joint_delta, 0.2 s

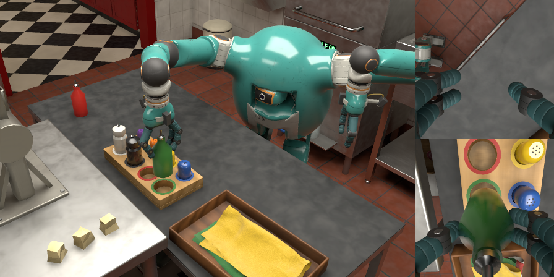R joints 132 49 -79 44 -80 105 56, 659 -212 175, 0 1 -100, -87 50 0, 48, tips 0 -32 145, 12 32 146, -12 33 146. L joints 134 90 -76 112 -64 102 66, 437 268 185, 1 0 -100, 98 17 1, 49, tips 0 34 145, 12 -33 146, -12 -33 146. Torso joints 360. Base. Camera 1552 228 902, -78 -26 -57, -33 95 0

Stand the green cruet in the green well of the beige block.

R474509500530497472513485t500522494i500483496m500482496 L500501500500500500500501t500499500i500501500m500500500 B500500500
